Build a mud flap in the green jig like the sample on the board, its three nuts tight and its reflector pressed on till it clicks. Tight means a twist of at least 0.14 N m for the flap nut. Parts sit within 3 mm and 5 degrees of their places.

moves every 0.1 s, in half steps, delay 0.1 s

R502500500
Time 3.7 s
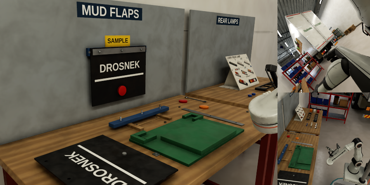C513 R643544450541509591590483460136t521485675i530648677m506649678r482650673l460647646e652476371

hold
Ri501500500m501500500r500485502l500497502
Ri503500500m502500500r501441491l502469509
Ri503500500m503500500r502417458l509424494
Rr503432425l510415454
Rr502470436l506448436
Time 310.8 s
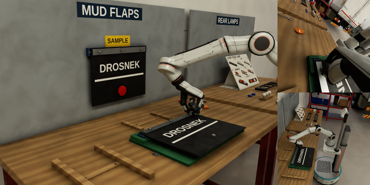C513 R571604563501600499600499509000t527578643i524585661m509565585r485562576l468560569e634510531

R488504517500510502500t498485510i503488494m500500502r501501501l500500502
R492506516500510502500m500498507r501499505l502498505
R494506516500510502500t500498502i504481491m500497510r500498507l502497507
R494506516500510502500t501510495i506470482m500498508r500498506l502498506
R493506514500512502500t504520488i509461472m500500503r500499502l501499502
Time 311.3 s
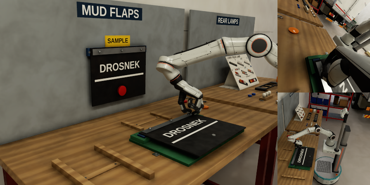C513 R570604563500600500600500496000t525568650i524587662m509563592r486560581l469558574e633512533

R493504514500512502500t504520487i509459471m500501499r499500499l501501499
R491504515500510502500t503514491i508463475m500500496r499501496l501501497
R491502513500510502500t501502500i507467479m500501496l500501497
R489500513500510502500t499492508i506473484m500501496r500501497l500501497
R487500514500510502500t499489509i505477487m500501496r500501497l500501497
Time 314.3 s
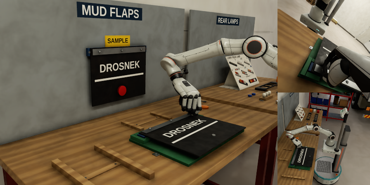C513 R569604565500600500558500419000t525568649i525586662m509562598r486558587l469556579e636515546

R493506504i503483491
Rt500500502
Ri502482490
R500500500500500500500t500500502i502481490
Rt501501501m500500499r500500499
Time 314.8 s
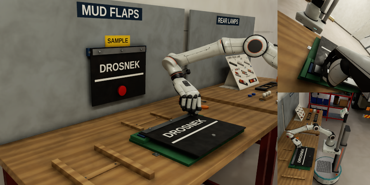C513 R570604565500600499554500416000t525568649i525585661m509562599r486558588l469556579e637513547

Ri504481490l501500499
R497500503t501503500i504481489
R502498500500500500500i504480489
Rt500504499i503480488m500501499
Ri504480488r500500499
R502502501t501507498l500501499
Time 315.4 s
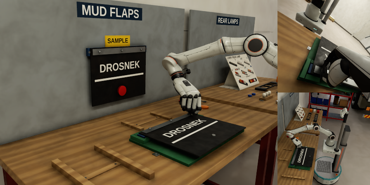C513 R570603564500600500554500416000t525565651i525581660m509562597r486558587l470556579e637513546

Rt502508497
R504498499t501508497i500481488m500500499
Rt501509497r500501499
Rt500510496
Rt500511495l501500499
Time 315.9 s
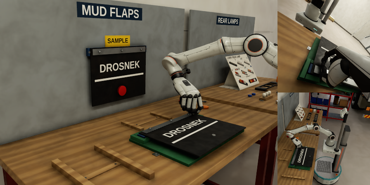C513 R570603564500600500554500416000t527564652i536578659m509562596r486559586l469557578e637512546

Rt500511493i493486490
Rt501508495i493490493
Rt502509494i494490493
R498504500t503507495i496490493l501500501
R495510503500500502500t503498498i498498496m499500504r500499503l500499502
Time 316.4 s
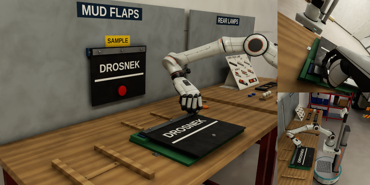C513 R570603564500600500554500416000t521563652i530576657m509562596r486559585l470557577e638512546

R493512506t502486501i497508499m499499508r499501505l500500504
Rt502482503i497513501m500500508r499501505l500500504
Rt501483504i498513503m500500505r500500503l500500504
Rt501489504i498510504r500499502
Rt501498501i498504502r500499502
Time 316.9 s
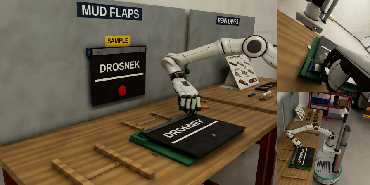C513 R568604565500600500554500416006t523547653i527586655m509562605r485559591l469557582e637514547

Rt501502500i499500501r500499502l501499501
Ri499499501l501499501
Rt500502500i499498501r500499501l501499501
hold
Ri499498500
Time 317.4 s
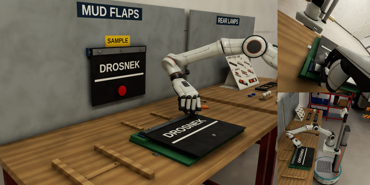C513 R568605565500600500554500416008t524546654i525588657m509562605r486558593l470555585e637514547

Ri499497500
R502500501500482500500t500498500i500499500
R502500501500448500500t501504499i501495498m500500499r500500499l500500499
R502500500502418500500t501511495i502489494m500500496r500500496l501501497
R502500500502406500500t502514495i503486493m500500495r500500496l501501496
R503500503504402499500t501510496i503486493m500500495r500500496l501501496
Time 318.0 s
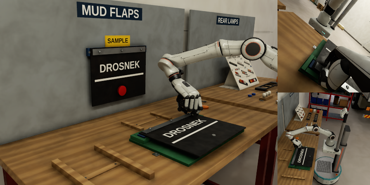C513 R569605564499600499579500438003t525550653i525588657m509562604r486557592l470555583e633517543

R504500507504404499500i503485492m500500495r500500496l501501496
R505500511504402499500t500509496i503483492m500500496r500501496l501501497
R502500518506400499500t501509495i504483491m500500496r500501496l500501497
R499500521506414501500t500508496i503484492m500500496r500501496l500501497
R496498526504452501500t500505498i503486493m500500496r500501496l500501497
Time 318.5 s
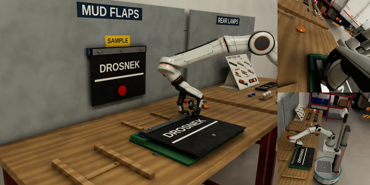C513 R570605562499600498598501521000t525555652i525588657m509562596r486558585l470557577e635508529

R491498529502482500500t499492504i500498500m500500504r500499503l501499503
Rt499488506i500498500m500498511r500499511l501496506
R487498530502494501500t499490505m500499510
Rt500497501i501493497m500500503l500498504
Rt501501499i502491496m500501502l500500502
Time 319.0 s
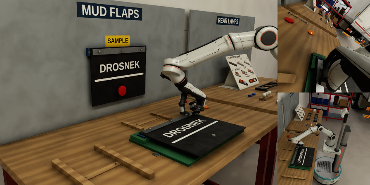C513 R571605562500600499592500540006t524548655i524591659m509560602r486557592l470554581e637504527

Rt501507499i502490497m500501503l500501503
Rt500505500m500501503
Rt500503500i502491497
Rt500501500i502490497
Rt500501500
Rt500501500
Rt500502500i502490497
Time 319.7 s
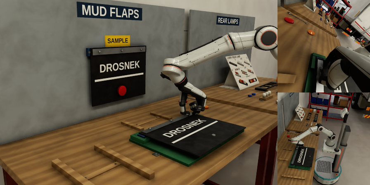C513 R571604562500600499592500539001t525553655i524590660m509561605r486558594l470555584e637504527

Rt500502500
Rt500502500
Rt500502500i502489497
Rt500502500
Rt500498500
Ri502488496
hold
hold
Rt500499500i502488496
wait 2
Rt500501499i502491495
Rt502510495i504482490m500500497r500500497l501501498
Rt503520489i506472483m500499495r500500496l501501496
Rt505528483i509463475m500500495r500500496
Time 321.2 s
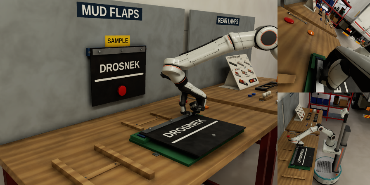C513 R571604562500600499592500539000t524555654i524589660m509561605r486558593l470555584e637504527

Ri508464476m500500495r500500496l501501496
Rt503512494m500500495r500500496l501501496
Rt500501503i506470481m500500496r500500496
Rt499495508i506474485m500500496r499501496l500501497
Rt498492509i505477488m500500496r499501496l500501497
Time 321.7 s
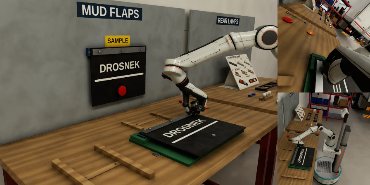C513 R572605562500600499592500539000t528580639i525582658m509561596r486557586l470557577e638504527

Rt498490509i504480489m500500496r500501496l500501497
R480500526t497488510i503482491m500501496r500501496l500501497
Rt497485511i503486493m500501496r500501496l500501497
Rt497484511i502489495m500501496r499501496l500501497
Rm500502500r499502499l500501500
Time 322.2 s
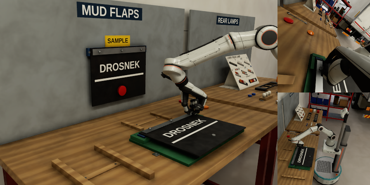C513 R572604562500600499592500539000t526573645i524584662m509562589r486559580l469559573e638504527

Rm500501504r500501503l501499503
Rt501505498i504478488m500500507r500500506l501498505
R486504526502496501500t503516492i507468480r500499504
Rt505524485i510460471m500500501r499500500l501500501
Rt504520487i509462472m500501496r500501497l500501497
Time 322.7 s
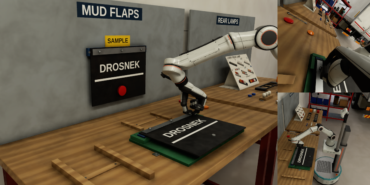C513 R572604562501600499592500539000t526568650i525584661m509563594r486559584l469558576e637504527

Rt503515490i508465476r500501496
R484502527501496504500t503510494i507468480m500501496r500501496l500501497
Rt502506497i506472483m500501496r500501497l500501497
R484502527502498501500t501502500i505476487m500501496r500501497l500501497
R484502527502498501500t501499501i504481490m500501496r500501497l499501497
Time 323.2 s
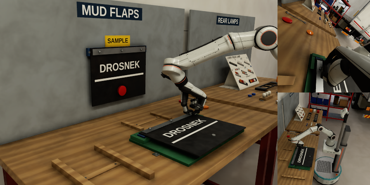C513 R571604562500600499593500537000t525569649i525585661m509564588r486560579l469559572e637504527

R484502527501498504500t500495503i503486493m500501496r500501497
R484502527501500504500t499493503i502488494m500501500r500502499l500501500
R484502527502500501500t500496502i503486493m500498506r500500504l502499504
R486504526502500501500t502508496i506474485m500497509r500498506l502498506
R488504526500502502500t504520488i509463475r500498505
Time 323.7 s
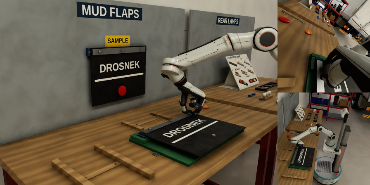C513 R571604562500600499595500533000t525565651i524586662m509565586r486562577l468560570e636506528

R488504526500504502500t504522486i509460471m500500501r499500501l501500501
R485502524503504503500t503517489i508463474m500501496r499501497l500501497
R485502524503506503500t503512492i508466478
R487502524500506502500t502507497i506470482m500501496r500501497l500501497
R485502522500504502500t500496505i505475486m500501496r500501497l500501497
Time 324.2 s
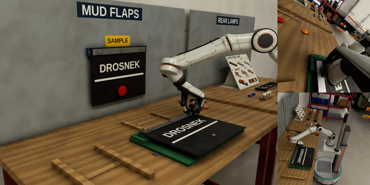C513 R571604562500600500597500524000t526577643i525584661m509564589r486561579l468560572e635507529

R485502522502504501500t499492507i504480489m500501496r500501497l499501497
R485502522503506503500t499489508i504484491m500501496r500501497l499501498
R487504522501506504500t498486509i502488493m500502498r500502498l499502499
R489504521500506502500i502488494m500500504r500500502l501499503
R491504521500506502500m500498508r500499506l502497505
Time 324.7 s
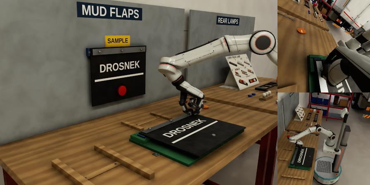C513 R570604563500600500599500514000t526570647i524585662m509566583r486562575l467562568e634509531

R492504518500506502500t501502501i505478488m500497510r500498508l503496507
R492506518500506502500t502513494i507467479
R492506518502506501500t504522487i509459470m500500501r499499501l501500501
R491504521502506501500t503518489i508460471m500501497r499501497l500501498
R490504517500506502500t503511495i508464476m500500496l500501497
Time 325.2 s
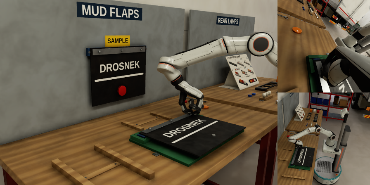C513 R570604563500600500600500504000t525572647i524585662m509563594r486560583l469558575e633511532

R488500517500506502500t500496505i506469481m500501496r500501497l500501497
R488500517500506502500t499491508i506474485m500501496r500501497l500501497
R486500518500504502500t498488509i504478487m500501496r500501497l500501497
Rt498486510i504482490m500501496r500501497l499501497
Rt497484511i501486492m500501496r500501497l499501498
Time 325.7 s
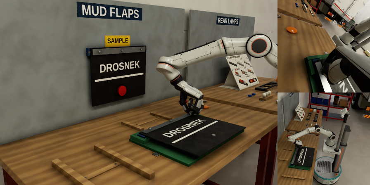C513 R571604562501600499600499494000t528577643i529584662m509564586r486562578l468560570e633513534

R489504523503496503500t497485509i497488493m500501500r500502499l500501500
R492504516m500499505r501499503l502499504
Rt500495504i503484492m500498509r501498506l502498506
R493504514500502502500t502507498i506472484m500498508r500497507l502497506
R493504514500518500500t504517491i509463474r500499503l501499503
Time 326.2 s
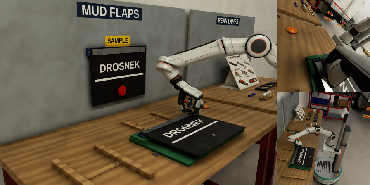C513 R570604563500600500600500493000t525567649i524586662m510564591r487560581l469559573e633513534

R493504514500530500500t504520488i509459470m500500499r499500499l501500500
R493504512500536502500t503515491i509462473m500500496r499501496l501501497
R493502512501538504500t501503500i507467478
R488500511501536504500t499493507i506472483m500501496r500501497l500501497
R488498511499530502500t499490509i505477487m500501496r500501497l500501497
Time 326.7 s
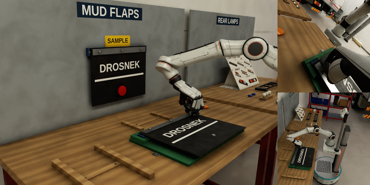C513 R570605564500600500594500465000t528582640i525582660m510563590r486560580l469559573e632516538

R490498511499516502500t498488510i504481490m500501496r500501497l499501497
R492500508t497485511i503485492m500501496r500501497l499501497
Rt497483512i502489494m500501497r500501497l499501498
Rt497485511i500490494m500500503r500501501l501500502
Ri502489494m500498507r500499505l502498505
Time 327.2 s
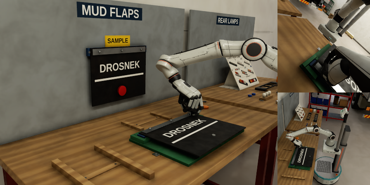C513 R570604564500600500587500451000t527573645i525583662m510565584r486562575l467560568e632517541

R495504505500504502500m500498509r500498507l502498507
R495504505500520502500t500494505i503486493m499498508r500497507l501498507
R495504505500534500500t499494505m499499507r499498506l501498506
R495506505500538500500m500499506r499499505l501498504
R497506505499540502500m500500504r500499504l501499503
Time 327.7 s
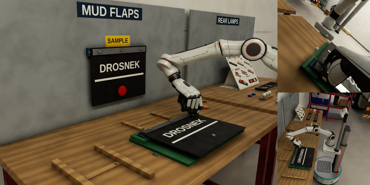C513 R569604564500600500580500440000t526568649i525584662m509562596r486559585l469557578e633517543

R497506505499540502500m500500503
R495506505499534502500t499496504i502486492
Rt500497503i502485492
Rt500498503
R495506505500500502500i502484491m500500499
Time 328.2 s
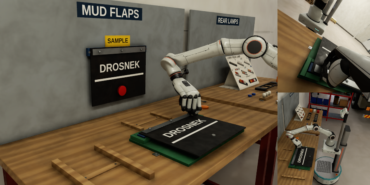C513 R569604564500600500558500419000t525567649i526584662m509562600r486558589l470556580e636515546

Rt500499503i502483491r500500499l501500499
Rt501500502
R500500500500500500500i503482490
Rt501500502m500500499
R499500502t501501501i504482489
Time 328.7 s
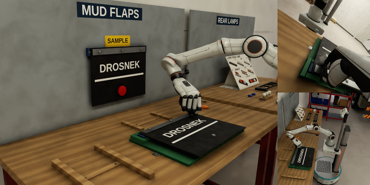C513 R570604564500600500558500419000t525567649i525583661m509562599r486558588l470556580e636514546

Rt501502501i504482490r500501499l500501499
R502498501t501503500i504481489
Rt500503500i503480488m500501499
Rt500504499
Rt501507498r499500499
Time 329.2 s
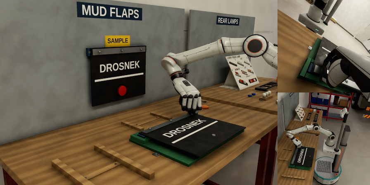C513 R569603564500600500558500419000t525564651i527580660m509562598r486559587l470557579e637513546

Ri503482489m500500499
R502498500t501508497i503482488l501500499
Ri503481488r500500499
Rt501509496i502481487m500500499
Rt502510496l500500499
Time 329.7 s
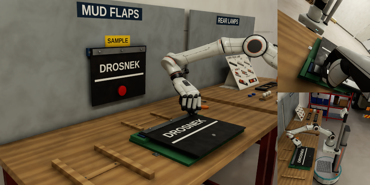C513 R569603564500600500558500419000t525564651i525579660m509562597r486558586l470557578e637513546

Ri504480487r500501499
R500502502t501508497i503483488r500501500l501500500
R497508503t500498500i501493492m500499504r500500503l501500502
R495510505500500502500t499487503i499503496m500500508r500497505l500500504
Rt499483505i499507498m500500508r500498505l500500504
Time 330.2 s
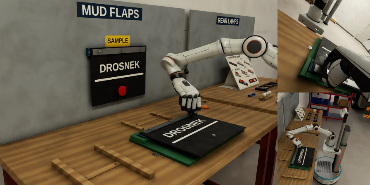C513 R569604565500600500558500419000t525563649i526580658m509562598r486558587l470557579e636514546

Rt499482507m500499504r500498504
Rt499484506i499505500m500500502r500500503l500500502
Rt499487505
Rt500495502r500501502l501499502
Rt500503500i499500501l501499501
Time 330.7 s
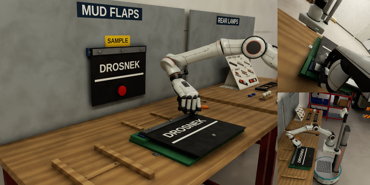C513 R568605565500600500558500419011t524542656i525587656m509562605r486556593l469557583e636515546

Rt500505499l501499501
R502498500t500504499
hold
Rt501505498i501496499m500500498r500500498l500500498
Rt501508497i501493497m500499495r500500496l500500496
Rt501509496i502491496r500500496l501501496
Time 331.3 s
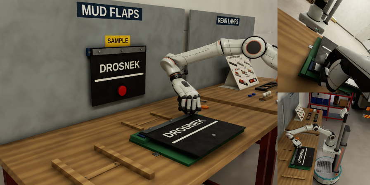C513 R568605565500600500558500419005t524548654i525586656m509562605r486557594l470556584e636515546

Rt499496502i499503502m500500503r500500502l500500502
Ri499505502m500500503r500500503l500500503
Rt499493503i499506503m500500503
Rt500498501m499501502l500500501
hold
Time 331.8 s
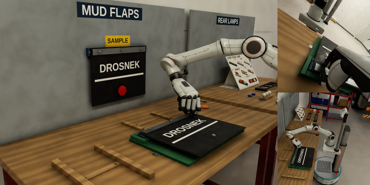C513 R568605565499600500558500419005t524547655i525586656m509561604r486557593l470556584e636515546

Rt500501499i499502501m500501501
hold
R504500499500480500500t501503499i500499500
R504500499500444500500t501506498i501496498m500500498r500501498l501500499
R504500499502418500500t501510497i502491496m500499495r500500496l501501496
R504500499502408500500t501512495i502488494r500500496
